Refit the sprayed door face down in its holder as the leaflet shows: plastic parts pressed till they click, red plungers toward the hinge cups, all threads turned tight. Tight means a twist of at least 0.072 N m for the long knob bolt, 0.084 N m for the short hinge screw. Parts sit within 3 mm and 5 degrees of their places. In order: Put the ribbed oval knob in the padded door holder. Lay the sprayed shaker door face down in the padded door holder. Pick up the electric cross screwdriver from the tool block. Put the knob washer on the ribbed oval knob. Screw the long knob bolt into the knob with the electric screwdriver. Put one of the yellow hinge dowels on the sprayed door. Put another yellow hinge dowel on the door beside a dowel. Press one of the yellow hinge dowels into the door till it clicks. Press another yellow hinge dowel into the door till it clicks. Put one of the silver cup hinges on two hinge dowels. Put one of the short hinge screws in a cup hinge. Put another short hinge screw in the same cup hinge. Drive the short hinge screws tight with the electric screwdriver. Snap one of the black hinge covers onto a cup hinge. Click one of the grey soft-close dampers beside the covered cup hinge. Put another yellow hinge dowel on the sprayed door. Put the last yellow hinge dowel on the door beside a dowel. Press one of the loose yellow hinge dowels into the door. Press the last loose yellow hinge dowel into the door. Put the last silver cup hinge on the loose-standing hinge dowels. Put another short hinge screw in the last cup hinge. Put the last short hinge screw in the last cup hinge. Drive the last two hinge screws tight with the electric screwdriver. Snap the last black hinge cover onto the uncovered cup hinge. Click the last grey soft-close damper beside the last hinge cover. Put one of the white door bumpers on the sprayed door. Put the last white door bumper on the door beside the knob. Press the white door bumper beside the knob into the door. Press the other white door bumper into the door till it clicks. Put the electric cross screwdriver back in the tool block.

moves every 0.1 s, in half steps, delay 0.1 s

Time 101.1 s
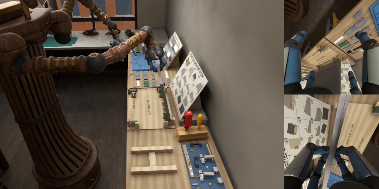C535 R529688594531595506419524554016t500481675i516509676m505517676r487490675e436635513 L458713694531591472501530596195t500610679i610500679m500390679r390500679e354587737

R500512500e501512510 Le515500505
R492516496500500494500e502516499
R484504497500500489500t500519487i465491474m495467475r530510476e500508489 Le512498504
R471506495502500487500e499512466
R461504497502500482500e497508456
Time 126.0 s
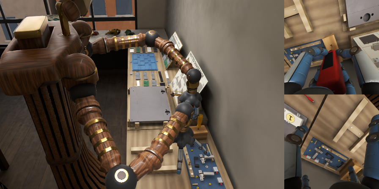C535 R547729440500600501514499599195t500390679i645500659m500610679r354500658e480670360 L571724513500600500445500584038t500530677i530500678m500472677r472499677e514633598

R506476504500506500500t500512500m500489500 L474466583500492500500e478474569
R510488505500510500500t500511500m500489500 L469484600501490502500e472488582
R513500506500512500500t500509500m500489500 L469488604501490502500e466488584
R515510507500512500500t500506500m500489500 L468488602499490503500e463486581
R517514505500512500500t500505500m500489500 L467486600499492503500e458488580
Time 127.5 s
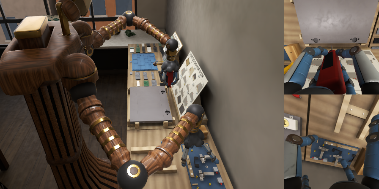C535 R561735444499600500546500589110t500429679i645500659m500558679r354500658e490674367 L547711592500600499426500567039t500530678i530500678m500472677r472499677e473618660

R517512507499514498500t500512499m500487497 L468486602501490502500e436494541
R517514505499512498500t500512500m500487492 L467486600503490501500e437492537
R517514505500512500500t500512500m500489489 L467486600502490499500e434496536
R517512505500514500500t500512500m500489487 L467488600500492500500e437496531
R517512505499514498500t500513494m500489492 L467488600501492502500e440498527
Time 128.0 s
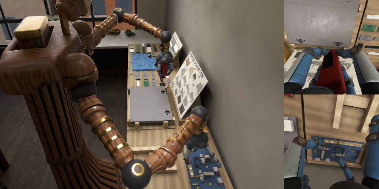C535 R567739445499600500557500582070t500448679i645500659m500538669r354500658e493676371 L539708620500600500420500560038t500530678i530500678m500472677r472499677e453615672

R517514505499514498500t500512489m500489496 L467486600501490502500e444496522
R517514505499514498500t500511487m500490499 L467486600500490500500e443498520
R517514505500512500500t500511490m500494499 L467488600500490500500e445504519
R517512505500512500500t500510495m500495500 L469488600503490501500e452502515
R517512505501514497500t500507498m500497500 L469486598503490501500e455500511
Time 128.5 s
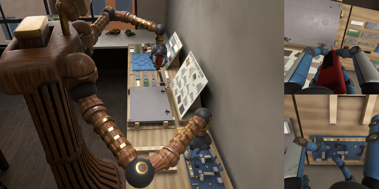C535 R572743447499600500567501574036t500468664i645500659m500524663r354500658e496679374 L531706648499600499415500553038t500530678i530500678m500472677r472499677e434615679

R518514504501514497500t500505500 L469486598500490500500e459502510
R518514502500514500500t500504500 L467486599500490500500e458498508
R516514503500514500500t500504500 L467486600502490499500t499474485i461502475m503534478r536500477e464500506
R517514505499512498500t500503500 L469486600503490501500e470506506
R518514504499512498500 L469486598503492501500e476504504
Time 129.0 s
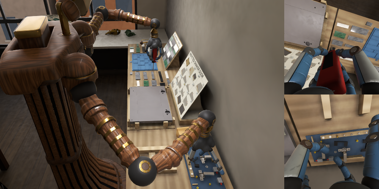C535 R577747448499600500577500564025t500477663i645500659m500521663r354500658e499681378 L522703676499600499411500545038t500530678i530500678m500472677r472500677e420614682

R518514502500514500500 L469486598502492499500e478504504
R518514502500514500500 L470490591502490499500e484508503
R516512503499514498500 L474494577500492500500e492510503
R516514503499514498500 L482506551502494499500
R518514502500514500500 L491518522
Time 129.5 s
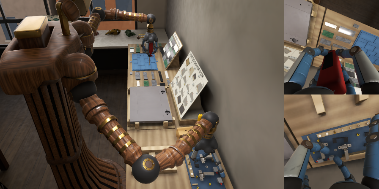C535 R582751449500600500584500554024t500478663i645500659m500521663r354500658e502683381 L515701700499600498408500538038t500530678i530500678m500472677r472500677e413616683

R518514502500512500500 L497520503503500501500
R518514502501512497500
R518514502501514497500
R516514503500514500500
R516514503500514500500
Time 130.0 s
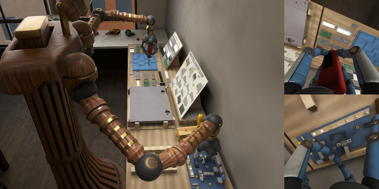C535 R588755451500600500591500542024t500478663i645500659m500521663r354500658e505686386 L515705702498600500407499538038t500530678i530500678m500472677r472500677e413619684

R516514503499512498500
R516512503499512498500e514500516
R516512503499512498500e514498516
R515512501499510498500
R511512500502510499500
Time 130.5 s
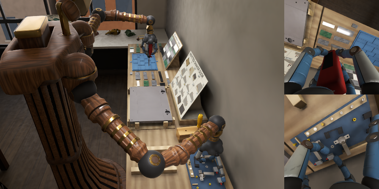C535 R593759452500600499595500531024t500478663i645500659m500521663r354500658e508687390 L515705702499600500407499538038t500530678i530500678m500472677r472500677e413619684

R508514499502508499500
R504516499
R500518500
R497516499
R497512499
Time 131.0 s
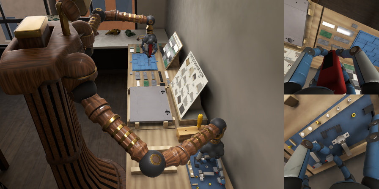C535 R594764453500600500596500527024t500478663i645500659m500521663r354500658e509689392 L515705702499600500407499538038t500530678i530500678m500472677r472500677e413619684

R499508498
R499504498
R499502496
hold
hold
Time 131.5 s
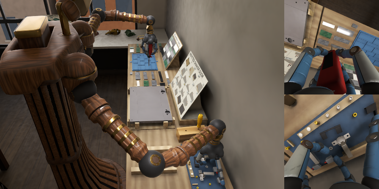C535 R594766453500600500596500527024t500478663i645500659m500521663r354500658e509690393 L515705702499600500407499538038t500530678i530500678m500472677r472500677e413619684

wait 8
R499498496 L497496492
Lt499474485i461503474m504534479
R499500496
R499500496
hold
hold
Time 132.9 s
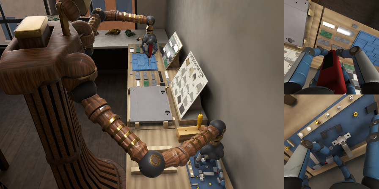C535 R595766452500600500596500527024t500478663i645500659m500521663r354500658e508690393 L514705702499600500407499538038t500530678i530500678m500472677r472500677e413619684

R495512498 L499496496
R493528498
R493532498
R495524498
R497518497e505502507
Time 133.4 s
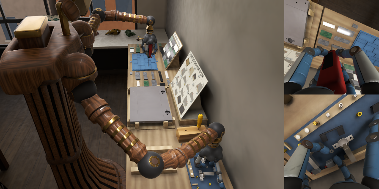C535 R594771452500600500596500527024t500478663i645500659m500521663r354500658e507693393 L515705701499600500407499538038t500530678i530500678m500472677r472500677e413619684

R499516498
R499508498
hold
R497500497t500502500m500498500
Rt500505500m500495500
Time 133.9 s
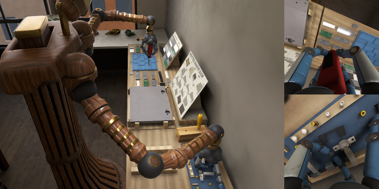C535 R594774452500600500596500527024t500478663i645500659m500521663r354500658e507693394 L515705701499600500407499538038t500530678i530500678m500472677r472500677e413619684

Rt500505500m500495500
Rt500505500m500495500
R499500498t500505500m500495500
Rt500505500m500495500
Rt500505500m500495500
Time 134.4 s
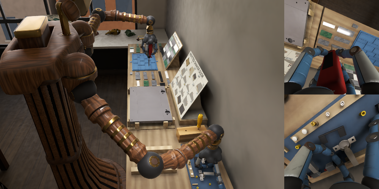C535 R594774452500600500596500527008t500486663i645500659m500514663r354500658e507693394 L515705701499600500407499538038t500530678i530500678m500472677r472500677e413619684

Rt500501499m500499499
Rt500502497i499500500m500496496r502500502
Rt500503496i495500504m500494495r507500506
Ri493500506r508500506
Rt500504498i495500504r508500506
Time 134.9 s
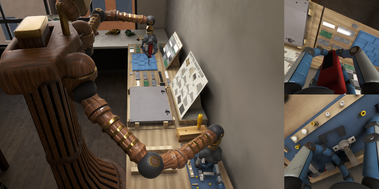C535 R594774452500600500596500527007t500487663i639500664m500513663r358500661e507693394 L515705701499600500407499538038t500530678i530500678m500472677r472500677e413619684

Ri496500503r508500506
Ri495500504r508500506
hold
Rt500504497r508500505
R497488499
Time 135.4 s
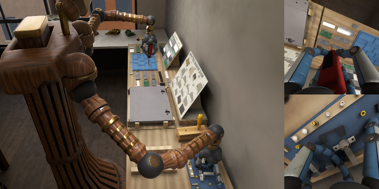C535 R594774452500600500596500527007t500487664i637500666m500513663r364500666e507693394 L514705701499600500407499538038t500530678i530500678m500472677r472500677e413619684

R497472499i495500503r508500505
R494460506500498500500r508500505
R485456518500494500500i498500501r508500504 Lt499474485i460503474m505533480
R474452535500490500500i494500503e513480500
R467446550500486500500
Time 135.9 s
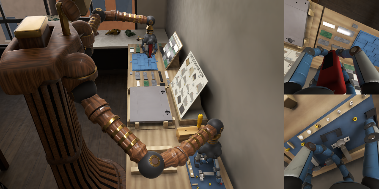C535 R592765455500600500595500530007t500487664i631500669m500513663r377500673e508691392 L515705701498600500407499538038t500530678i530500678m500472677r472500677e413619684

R460442561501482502500i494500503m500495497r501500501
R454442569501478502500i494500503
R450448575501476502500e526482519
R449458577501474502500e528482524
R446472582501470502500e528490531
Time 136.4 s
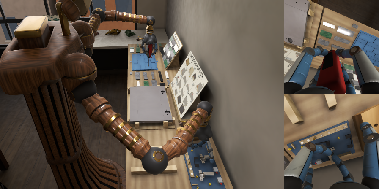C535 R580750474501600499588500548007t500487663i621500674m500513663r379500675e512686393 L515705702498600500407499538038t500530678i530500678m500472677r472500677e413619684

R443484586501468502500e528498537
R443492586501468502500e528502543
R443496586501468502500e529502547
R443500586501468502500e531502551
R443500586502468499500e529502553
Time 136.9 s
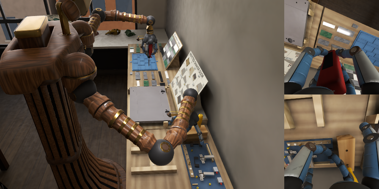C535 R565747498500600499569501572007t500487663i621500674m500514663r379500675e519685403 L515706701498600500407499538038t500530678i530500678m500472677r472500677e413619684

R443498586502468499500e529500558
R441498586501468502500e531500563
R441498586501468502500e530500568
R443500586502468499500e527500571
R443498586502468499500e526498574 Lt499474485i460503473r536499478
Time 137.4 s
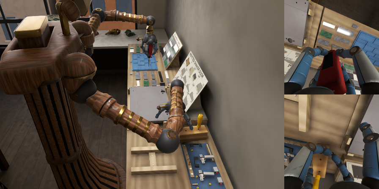C535 R549747522500600499544501590007t500487663i621500674m500514663r379500675e527685419 L515705701498600500407499538038t500530678i530500678m500472677r472500677e413619684

R443498586503466501500e523498579
R443498586503466501500e523496583
R443498586500468500500e520496586
R443498586500468500500e515498590
R441498586502468499500e511494587
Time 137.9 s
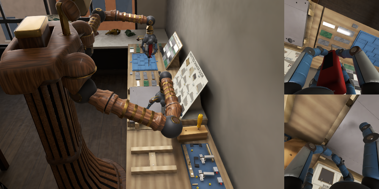C535 R534747547500600499514501599007t500487663i621500674m500514663r379500675e533684440 L515705701498600500407499538038t500530678i530500678m500472677r472500677e413619684

R441500586503468501500e508492590
R443498586503468501500e503492594
R443498586502468499500e500492596
R443498586502468499500e496490597
R443498586502468499500e489490597
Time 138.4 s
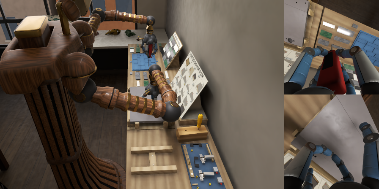C535 R518747571500600499483501599007t500487663i621500674m500514663r379500675e535681466 L515706701498600500407499538038t500530678i530500678m500472677r472500677e413618684

R443498586502468499500e485488596
R441498584502468499500e481488596
R441498584502468499500e476490593
R443498586502468499500e470488595
R443498586503468501500e465486595
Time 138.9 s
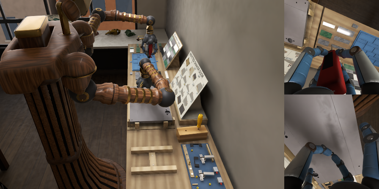C535 R503747596500600499454501589007t500487663i621500674m500514663r379500675e530678492 L515705702498600500407499538038t500530678i530500678m500472677r472500677e413618684

R443498586503468501500e460486592
R443500586502470499500e453488591
R443502586504472499500e448488593
R442504584504474499500e444488588
R450506575504478499500e444492577
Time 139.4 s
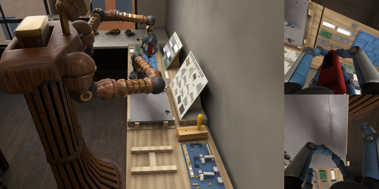C535 R488748620500600499430501572007t500487663i621500674m500514663r379500675e519673518 L515705702498600500407499538038t500530678i530500678m500472677r472500677e413618684

R458510561502482499500e446498563
R475520536502488499500e463504539
R489528512
R501520497
R500506494
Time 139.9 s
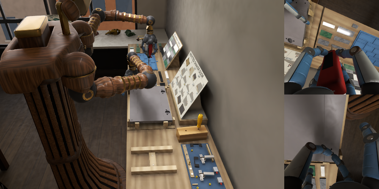C535 R480753632500600499422501563007t500487663i621500674m500514663r379500675e507673532 L514705702499600500407499538038t500530678i530500678m500472677r472500677e413618684

hold
hold
R499498498
hold
hold
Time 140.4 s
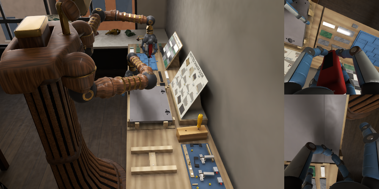C535 R480754632500600500422500563007t500487663i621500674m500514663r379500675e508674531 L514705702499600500407499538038t500530678i530500678m500472677r472500677e413618684

hold
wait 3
R499508498 Lt499474485i459502472r536500478
R499518498
R499518498
R499512496
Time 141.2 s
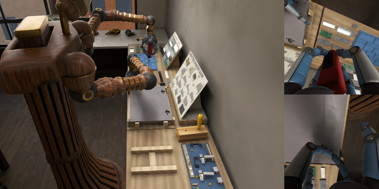C535 R480756632500600499422500563007t500487663i621500674m500514663r379500675e507675531 L515705701499600500407499538038t500530678i530500678m500472677r472500677e413618684

R497510497
R497510497
hold
R499500496
hold
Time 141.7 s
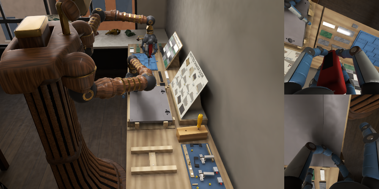C535 R480759632500600500422500563007t500487663i621500674m500514663r379500675e506677531 L515705701499600500407499538038t500530678i530500678m500472677r472500677e413618684

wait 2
Rt500502498m500497498
Rt500501500m500499500
Rt500499500m500501500
Rt500498500m500502500
Rt500497500m500503500
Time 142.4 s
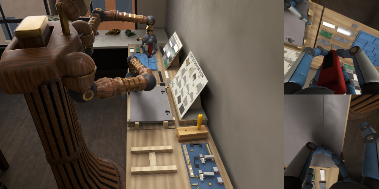C535 R480759632500600500422500563007t500487663i621500674m500514664r379500675e507677531 L515705701499600500407499538038t500530678i530500678m500472677r472500677e413618684

Rt500493500i512500493m500506500r488500493
Ri516500490r484500490
Ri516500490r484500489
Ri512500491r487500490 Lt499474485i459503472m505532481
Ri509500493r491500493
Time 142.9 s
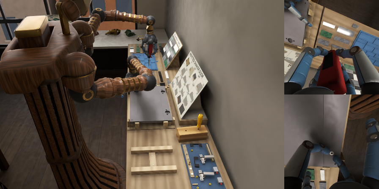C535 R480759632500600500422500563021t500480663i636500666m500520663r364500666e507677531 L515705701499600500407499538038t500530678i530500678m500472677r472500677e413618684

Ri506500495m500500499r494500495
Ri504500497
R499486496r498500498 Lt499474485
R499464496i501500499 Lt499474485
R507452483t500502499m500499499 Lt499474485
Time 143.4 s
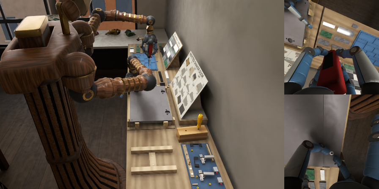C535 R480758632500600500422500563021t500479663i646500658m500520663r355500658e507676531 L515705701499600500407499538039t500530678i530500678m500472677r472500678e413618684

R518456455500502500500t500504498i496500503m500496498r504500504e537480466 Lt499474485
R534470427500506500500t500501499i501500500m500499500r500501500 Lt499474485
R544486408500506500500t500502499i498500502m500497499r503500503 Lt499474485
R546500401499504503500t500500501i502500499m500500501r498500499e553514416 Lt499474485
R547502399499506503500t500502499i497500503m500498498r503500502e549510415 Lt499474485
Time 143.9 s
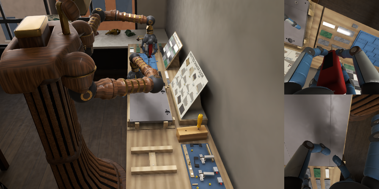C535 R487749618501600501424500565016t500482662i645500659m500518662r356500659e518674518 L515705701499600500407499538039t500530678i530500678m500472677r472500678e413618684

R548502401498506501500t500499501i502500499m500501501r499500499 Lt499474485
R547502399498506501500r497500497 Lt499474485
R547502399498506501500t500499501r495500496e533510408 Lt499474485
R547502399498506501500m500501501r495500496e528506410 Lt499474485
R547504399498506501500r497500497e523504407 Lt499474485
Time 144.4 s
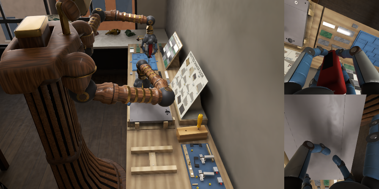C535 R501750591500600501428499569016t500482663i645500659m500518662r357500660e531677490 L514705701499600500407499538039t500530678i530500678m500472677r472500678e413618684

R547504399498506501500e518502407 Lt499474485
R547502399r498500498 Lt499474485
R548502401498504501500 Lt499474485
R548502401498506501500 Lt499474485
R547502399498506501500e500494404 Lt499474485
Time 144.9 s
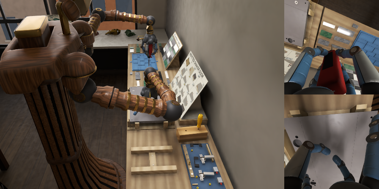C535 R514751565500600501431499573017t500482663i645500659m500518663r356500660e536679461 L515705701499600500407499538039t500530678i530500678m500472677r472500678e413618684

R547502399498506501500e497488408 Lt499474485
R548502401497506499500 Lt499474485i459503471
R548502401498506501500 Lt499474485
R548500401498506501500 Lt499474484
R547502399498506501500e480484412 Lt499474484
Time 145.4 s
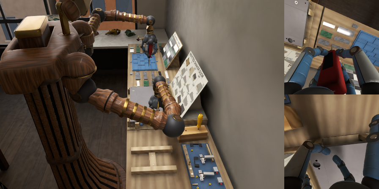C535 R527752538500600501435499576017t500482663i645500659m500518663r356500659e534677433 L515705701499600500407499538038t500530678i530500678m500472677r472500678e413618684

R545502399498506501500 Lt499474485
R546500401500506500500 Lt499474485r536500477
R546500401500506500500 Lt499474485
R546502401497506499500 Lt499474485
R548502401497506499500e465484432 Lt499474485
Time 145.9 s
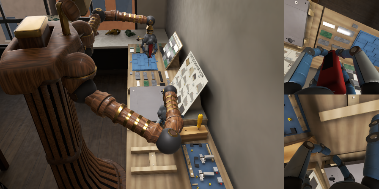C535 R541752511500600501440499580017t500482663i645500659m500518663r356500659e525674407 L515705701499600500407499538038t500530677i530500678m500472677r472500677e413619684

R548502401498506501500e464482434 Lt499474485
R548502401500506500500e464480440 Lt499474485
R546502401500506500500 Lt499474485
R545500399499506498500 Lt499474485
R548500401499506498500 Lt499474485
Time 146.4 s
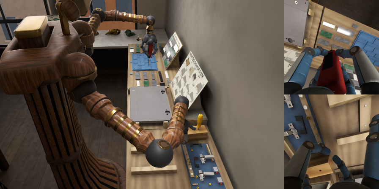C535 R554753484499600500444499583017t500482663i645500659m500518663r356500659e514670388 L515705701499600500407499538038t500530677i530500678m500472677r472500677e413619684

R548500401500506500500 Lt499474485
R543504406500506500500e472486468 Lt499474485
R537508419 Lt499474485
R526516442497504499500 Lt499474485
R511526471 Lt499474485
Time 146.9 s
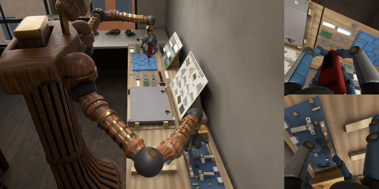C535 R567754459499600501448499586017t500482663i645500659m500518663r356500659e504667376 L515705701499600500407499538038t500530677i530500678m500472677r472500677e413619684

R502524493 Lt498474485
R497512499 Lt498474485
Lt498474485
Lt498474485
Lt498474485
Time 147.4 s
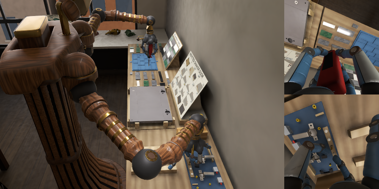C535 R568759455500600500449500586017t500482663i645500659m500518663r356500659e503669376 L515705701498600500407499538038t500530677i530500678m500472677r472500677e413619684

Lt498474485
Lt498474485
Lt498474485
Lt498474485r536499477
Lt498474485
Lt498475485
Lt498475485
Lt498475485
R499508498 Lt498475485
R500524500 Lt498475485
R498530501 Lt498475486
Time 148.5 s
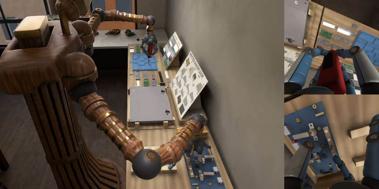C535 R569760455500600499449500586017t500482663i645500659m500518663r356500659e503669376 L515705701499600500407499538038t500530677i530500678m500472677r472499677e413619684

R497526499 Lt498475486
R497520497 Lt498475486
R497516497 Lt498475486
R499510498 Lt498475486
R499504498 Lt498475486
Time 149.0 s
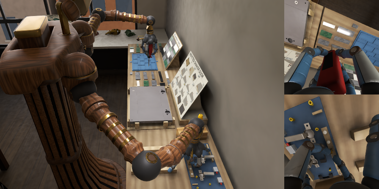C535 R568766455500600499449500586017t500482663i645500659m500518663r356500659e503673377 L515705701499600500407499538038t500530677i530500678m500472677r472499677e413619684

Lt498475486
Rt500503500m500497500r498500498 Lt498475486
Rt500505500m500495500 Lt498475486
Rt500505500m500495500 Lt498475486r536500477
Rt500505500m500495500 Lt498475486
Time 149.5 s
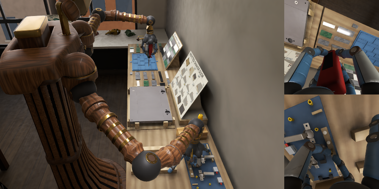C535 R569767456500600499449500586010t500486663i645500659m500515663r357500660e503674377 L515705701499600500407499538038t500530677i530500678m500472677r472499677e413619684

Rt500505500m500495500 Lt498475486
Rt500505500m500495500 Lt498475486
Rt500505500m500495500 Lt498475486
Rt500501499i500500499m500498498r498500498 Lt498475486
Rt500500498i499500501r499500499 Lt498475486
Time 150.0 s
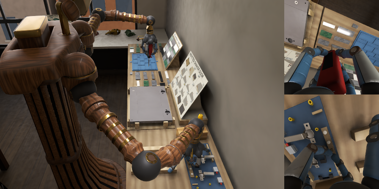C535 R569767456500600499449500586001t500491665i645500659m500511665r357500660e503674377 L514705701499600500407499538038t500530677i530500678m500472677r472500677e413619684

Ri499500501r500500499 Lt498475486
Rr499500499 Lt498475486
R497496499 Lt498475486
R497480499i499500500r497500498 Lt498475486
R499464498e504478494 Lt498475486
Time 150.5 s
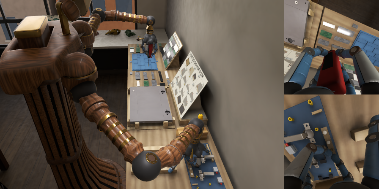C535 R568766456500600499449500586002t500489663i643500660m500511663r360500663e503674377 L515705701498600500407499538038t500530677i530500678m500472677r472500677e413619684

R499456496i499500501e507474495 Lt498475486
R497456499i498500502e505478496 Lt498475486
R494458506e509480501 Lt498475486
R490464519i499500501r501500500e513484506 Lt498475486
R477476542e518496515 Lt498475486
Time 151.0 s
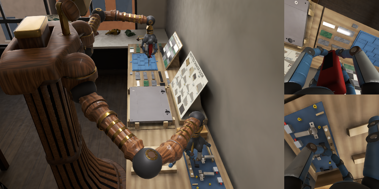C535 R568755457500600499450501586002t500489663i640500663m500511663r358500661e504667376 L514705701499600500407499538038t500530677i530500678m500472677r472500677e413619684

R467488562500502500500r502500502e526506527 Lt498475486
R458494580500504500500i501500499e534512537 Lt498475486
R453494591501504502500e539514546 Lt498475486
R450494594501504502500r499500499e541516551 Lt498475486
R450494594502504499500e541516556 Lt498475486
